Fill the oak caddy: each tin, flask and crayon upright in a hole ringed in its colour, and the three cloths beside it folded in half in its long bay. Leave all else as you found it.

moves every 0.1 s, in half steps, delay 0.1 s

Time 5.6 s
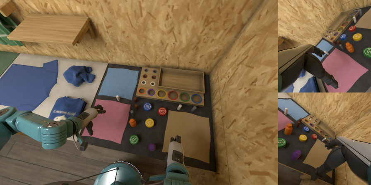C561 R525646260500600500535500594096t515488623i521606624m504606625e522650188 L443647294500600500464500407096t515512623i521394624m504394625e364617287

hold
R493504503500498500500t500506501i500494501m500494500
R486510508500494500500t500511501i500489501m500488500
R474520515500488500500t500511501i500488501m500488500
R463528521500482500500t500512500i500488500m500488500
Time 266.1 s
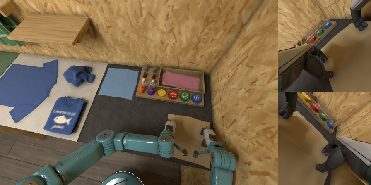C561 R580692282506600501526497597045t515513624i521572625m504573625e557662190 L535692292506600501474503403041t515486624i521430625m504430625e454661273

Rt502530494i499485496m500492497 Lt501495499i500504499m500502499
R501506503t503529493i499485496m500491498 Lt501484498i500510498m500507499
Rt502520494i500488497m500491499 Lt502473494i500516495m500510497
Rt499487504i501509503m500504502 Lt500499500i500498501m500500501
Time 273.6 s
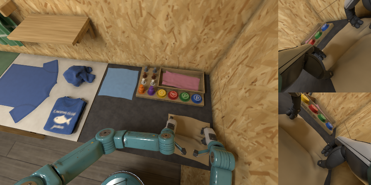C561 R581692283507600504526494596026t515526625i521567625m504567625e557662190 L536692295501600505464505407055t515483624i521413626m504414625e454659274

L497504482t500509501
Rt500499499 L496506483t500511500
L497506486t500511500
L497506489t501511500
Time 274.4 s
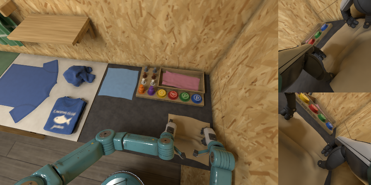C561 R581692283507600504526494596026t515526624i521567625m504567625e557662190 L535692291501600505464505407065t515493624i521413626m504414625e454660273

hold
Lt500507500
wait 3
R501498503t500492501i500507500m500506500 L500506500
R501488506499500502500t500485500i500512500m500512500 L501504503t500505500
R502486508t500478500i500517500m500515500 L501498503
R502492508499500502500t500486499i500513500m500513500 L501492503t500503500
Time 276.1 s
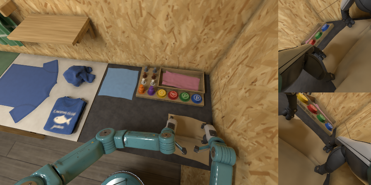C561 R581691287506600502526496597064t515507624i521586625m504586625e556658194 L536691295501600503464504407065t515494625i521413626m504414625e455658274

R500504500
R500502500 L500502500
hold
hold
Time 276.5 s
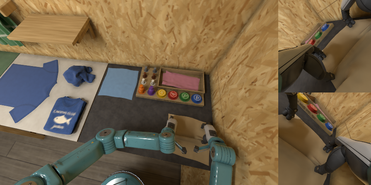C561 R581691287506600503526496597064t515507624i521586625m504586625e556659194 L536691295501600504464504407065t515493625i521413626m504414625e455658274

hold
hold
hold
L498500499
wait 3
R500504500 L502504501
R501506503 L501506503
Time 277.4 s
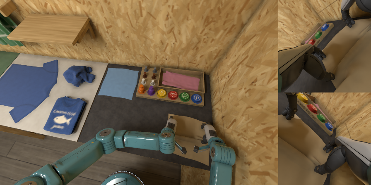C561 R581691287506600503526496597064t515507624i521586625m504586625e556659194 L536691295501600504464504407065t515493625i521413626m504414625e454658274

R501508503 L501506503
L500506504
R501506503 L501506506
Rt500502500 L501506506
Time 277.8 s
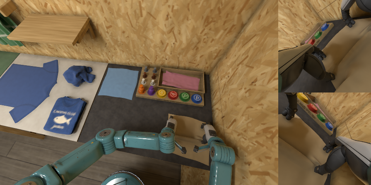C561 R582692287506600503526496597065t515506624i521586625m504586625e556659194 L536692296501600503464503407066t516494625i521413626m504414625e454658274

R501506506 L502506508503500499500t499497500
R501506506 L503506511
R502506508t500504500 L503506514t499495500
R503506511t500505501 L502506515t499493500
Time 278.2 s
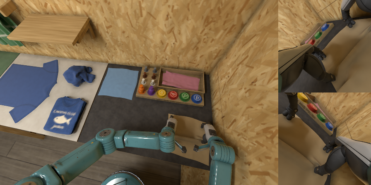C561 R582692288505600502526497597067t515504624i521586625m504586625e556658195 L537692297501600504464504407069t515497624i521413626m504414625e455658274

R503506511t500507501 L503506518t500492500
R503506511t501508501 L503506518t500491500
R503506514t501510500 L504506519t500491500
R503506514t501510500 L504506519t500493500i500499499
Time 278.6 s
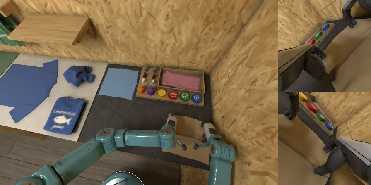C561 R582692290505600502526497597068t515503624i521586625m504586625e555656198 L537692300501600504464504407068t515496624i521413626m504414625e455657275

R503506514t501511500 L504506519t500492501i500502500m500502500
R503506511 L503506518t500497500i500501499m500500501
R504506512t501510500 L503506518t500496500i500501500m500500501
R503506514 L503506518m500499500
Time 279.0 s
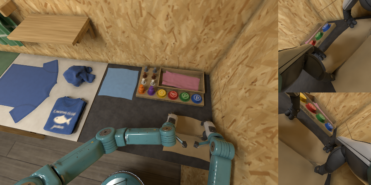C561 R583692292505600502526497597065t515506624i521586625m504586625e554655200 L538692303501600504464504407067t515496624i521415625m504414626e456656275

R501506513 L504506517t500493500i500499500
R501506510 L504506517t500492501
R502506508 L502506515t500491501
R502506508t502506500 L501506513t500490501
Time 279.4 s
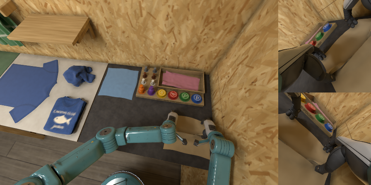C561 R583692293505600502526497597062t515509624i521586625m504586625e554653201 L539692305501600504464504407069t515497624i521414625m504414625e456655275

Lt500489500
Lt500489500
Lt500489500
Rt502505501 Lt500490500
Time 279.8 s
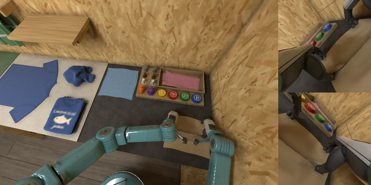C561 R583692294506600502526497597062t515509624i521586625m504586625e553653202 L539692306501600503464504407065t515494624i521414625m504413625e457655275

hold
Lt501490500
R501508503502500501500t502504500
hold
R502506501 L500504504
R501502498t502504500 L499502502
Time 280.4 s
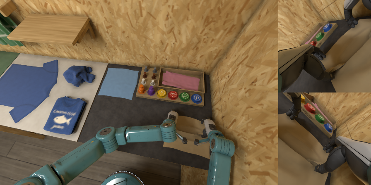C561 R583692294505600502526496597062t515509625i521586625m504586625e554653202 L539692306501600504464504407062t515491624i521414625m504413625e457655276

R499500497t502503500 L500498500t500494500
R499496497 L499496497t500497500
R499494494 L499494494t500499500
R497494489t499498500 L497496489t500505500
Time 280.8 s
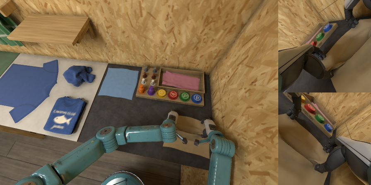C561 R583691294505600503526496597060t517511625i521586625m504586625e554654201 L539691305501600504464504407057t516485624i521414625m504413625e456655276

R495498482t499497499 L495498482t500507500
R494502475t499496499 L493500477e494504501
R494504472t499498500 L494502472e494506501
R494504472 L493502470
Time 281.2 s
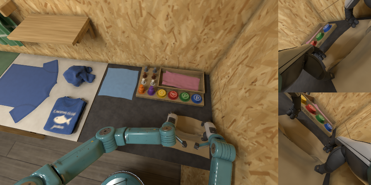C561 R582691289505600503526496597063t516508624i521586625m504586625e556658196 L537691301501600505464505407063t515492624i521414625m504413625e455656276

R494502475 L493504474
R494502480 L496502481t500501500
R497502486 L497502486
R498502492 L499502490
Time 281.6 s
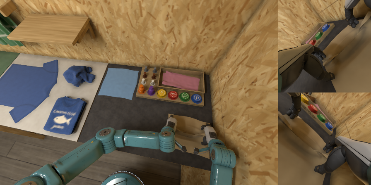C561 R581691284505600503526496597063t515508625i521586625m504586625e557661191 L536691296501600505464505407064t515493624i521414625m504413625e454658275

hold
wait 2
Rt500505500i500494500m500494500 Lt500495500i500506500m500506500
Rt500510500i500488500m500489500 L500502500499500502500t500489500i500512500m500511500
Rt500511500i500488500m500488500 Lt500488500i500513500m500512500
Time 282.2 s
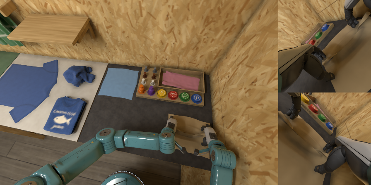C561 R581691284505600503526496597058t515510625i521583625m504583625e557661191 L536691296501600504464504407059t515490624i521417625m504417625e455658275

R500502500497500501500t500511500i500488500m500488500 Lt500489500i500512500m500512500
Rt500510500i500488500m500488500 Lt500490500i500512500m500512500
Rt500510500i500489500m500488500 Lt500490500i500511500m500512500
Rt500511500i500495500m500495500 Lt500490500i500505500m500506500
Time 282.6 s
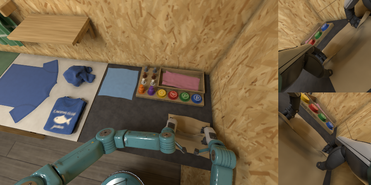C561 R581692284505600502526497597029t515523625i521567625m504567625e557660191 L536691296500600504464504407029t515477625i521433625m504432626e455658275

Rt500505500i500496500m500496500 Lt500496500i500504500m500504500
R500500500501500498500t500504500i500498500 Lt500496500m500502500
Rt500504498i500496499m500496499 Lt500492498i500506499m500504499
R501500498503500499500t500502500i500499500m500499500 Lt500498500i500501500m500501500
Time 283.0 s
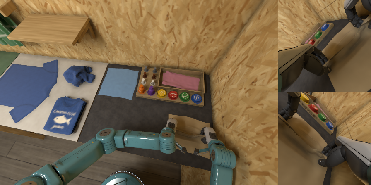C561 R581692284506600502526497597016t516531625i521561625m504562625e557661191 L536691296500600504464504407017t516470625i521438625m504438626e455658275

L500500500501500498500t500494498i500504499m500503499
Lt501490497i499507498m500504499
Li499506498
Lt500497499i500502499
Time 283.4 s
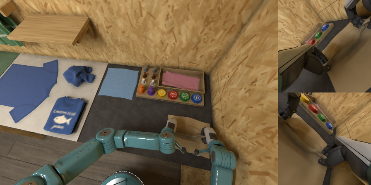C561 R581691284506600503526495597014t515532625i521561625m504561625e557661191 L536691296501600504464505407006t516463623i521443624m504441625e454658275

Lt499501501
Lt499503501i501500500m500499500
Lt499503501i500499501
Lt500503501m500499501
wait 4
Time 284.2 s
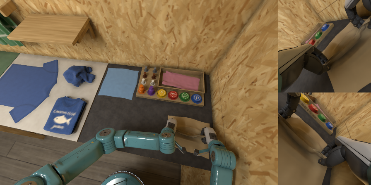C561 R581691284506600503526496597014t515532625i521561625m504561625e557661191 L536691296501600504464505407007t515464624i521442625m504442625e454658275

Rt500506500i500495500m500495500 Lt500495499i500503499m500502499
Lt501486495i500509497m500505498
Rt500506500i500494500m500494500 Lt502478491i499515494m501508496
Rt500506500i500494500m500494500 Lt502479491i499514494m501508497
Rt500506500i500494500m500494500
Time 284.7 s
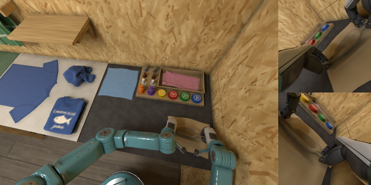C561 R581691284506600503526496597002t516538625i521556626m504556626e557661191 L536691296501600504464505407000t516459622i521445624m505446623e454658275

Rt499507499i500494499m500494499 L498502499i499514494
Rt499508499i500492498m500493499 Lt503479491i499515494
Rt500509497m501496498 Lm500506497
Rt501520492i498486494m501493496 Li499516493
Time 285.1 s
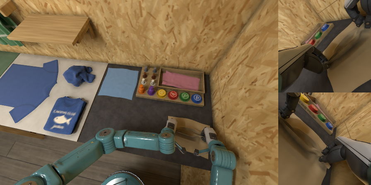C561 R581691284506600503526495597000t516539626i522553626m504550626e557661191 L536691296501600505464505407000t516458623i521445625m505447624e454658275

Rt502532487i497478490m501489494 Lm500507497
Rt503535485i497477489m501488494 Lt503479490i499517493
hold
R500502500m503490495
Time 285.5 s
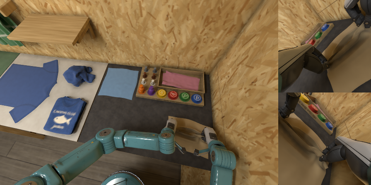C561 R581691284506600503526495597000t515541626i521553626m502548625e557661191 L536692295501600504464505407000t515458623i518445625m505447624e454658275

Rm503491495 Lt503478490
hold
hold
hold
hold
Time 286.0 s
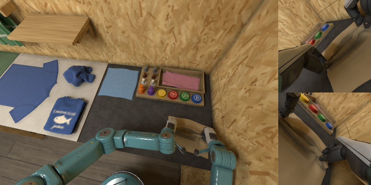C561 R581691284506600503526495597000t516541626i522553626m505548626e557661191 L536692296501600504464505407000t515459623i517445625m505448624e454658275

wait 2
R500498500 L502496501
R500494500 L502492501
R500488500503500499500 L500488500503500499500
R500482500 L498482499
R500478500 L500478500
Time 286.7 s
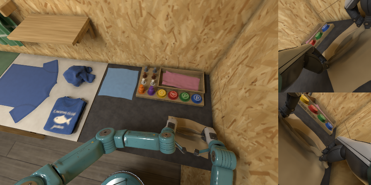C561 R581690284506600504526495597000t516541626i522553626m505548626e557661190 L536690296501600506464506407000t515459623i517445625m505448624e454658275

R500476500 L502476501
R500476500503500499500 L500478500
R500478500 L500478500503500499500
R500482500 L500482500
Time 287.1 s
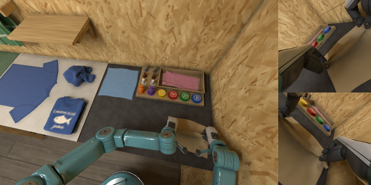C561 R581685284506600505525493596000t516541626i522553626m505548626e558660190 L536685296502600506464506407000t515459623i517445625m505448624e455656276

R502486501 L500488500
hold
L501498498
hold
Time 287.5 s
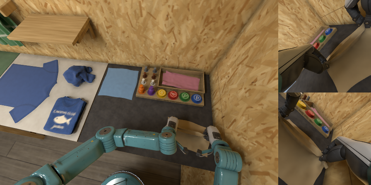C561 R581683284506600506525493596000t516541626i522553626m505548626e558659191 L536683296502600507464507407000t515459623i517445625m505448624e455656276

hold
hold
R498508499 L500502500
R498514496497500501500 L500504500
R497520493 L500508500
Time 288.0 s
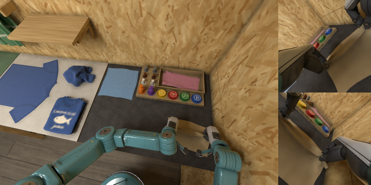C561 R581684283506600505525494597000t516541626i522553626m505548626e558659191 L536683296502600507464507407000t515459623i517445625m505448624e456656276

R498522492 L501508498
R499524490 L501510498
R499522490 L501510498
R498518492 L499508497
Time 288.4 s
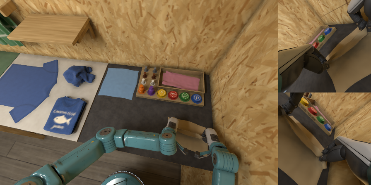C561 R580689281506600504525494597000t516541626i522553626m505548626e558662188 L536685295502600507464507407000t515459623i517445625m505448624e455656275

R499514494 L500506496
hold
hold
hold
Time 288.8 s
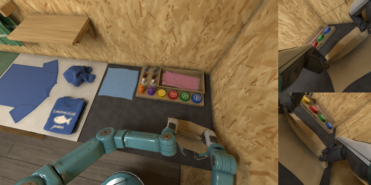C561 R580691281506600504525494597000t516541626i522553626m505548626e557663187 L536686295502600507464507407000t515459623i517445625m505448624e455657275

hold
R501498498t502528488i497480491m499494496
R500496500t500506497i500503500m499510500
R500492500499500502500t499482500i499521500m499528502
R500490500t499474499i500527499m500530501
R500490500t500473500i498522499m500520499
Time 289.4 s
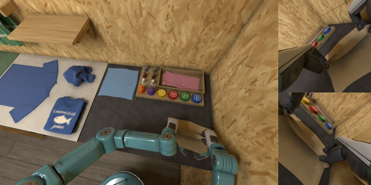C561 R580689280505600504525495597026t515529626i522569627m504572627e558662188 L536686295502600507464507407000t515459623i517445625m505448624e455657275

R500492500t500481499i499513499m500511498
Rt500491499
hold
hold
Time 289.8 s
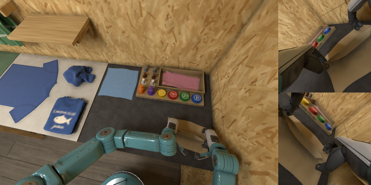C561 R580688280505600504525495597055t515512624i521582626m504582625e558662188 L536686295502600507464507407000t515459623i517445625m505448624e455657275

R501502498
R501504498
R500504500
R500504500
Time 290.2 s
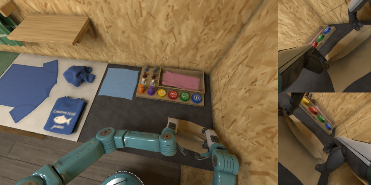C561 R580689280505600504525495597056t515512624i521582626m504583625e558662188 L536686295502600507464507407000t515459623i517445625m505448624e455657275

R498506499
R500506500
R500504500
R499504502
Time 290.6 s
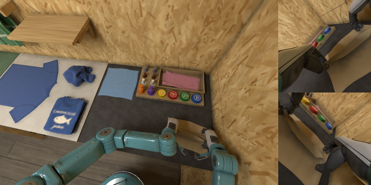C561 R580690280505600504525495597056t515512624i521582626m504583625e558663187 L536686295502600507464507407000t515459623i517445625m505448624e455657275

R500506500
hold
R500504500
hold
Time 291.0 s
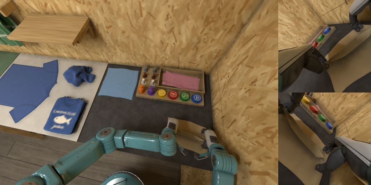C561 R580691280505600504525495597056t515512624i521582626m504583625e558663187 L536686295502600507464507407000t515459623i517445625m505448624e455657275

hold
hold
R498500496501500498500
R495500492504500498500
R495502490506500499500
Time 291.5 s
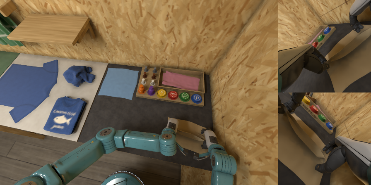C561 R580691280506600505525494596056t515512624i521582626m504583625e557664186 L536686295502600507464507407000t515459623i517445625m505448624e455657275

R496502488
R496504491503500499500
R497504493
R499506494
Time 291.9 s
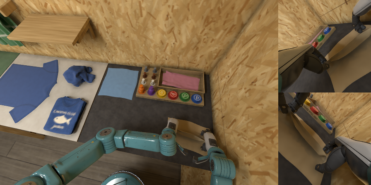C561 R579691278507599508525491596055t515512624i521582626m504583625e557666183 L536686295502600507464507407000t515459623i517445625m505448624e455657275

R499506494t500499500
R499506494
R498506492t500497501
R497506489t500495501
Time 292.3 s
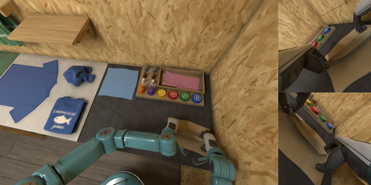C561 R579691277507599508525491596053t515515624i521582626m504583625e557666182 L536686295502600507464507407000t515459623i517445625m505448624e455657275

R497506486
R495508482t499492500
R494508480t499492500
R495508478t500491500
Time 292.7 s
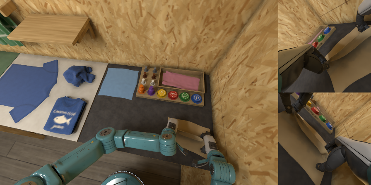C561 R578691274507599508525491596052t515515624i521582626m504583625e558667179 L536686295502600507464507407000t515459623i517445625m505448624e455657275

R497506479t500490500e507502478
R497506479t500490500
R495508478t500490500
R496508481
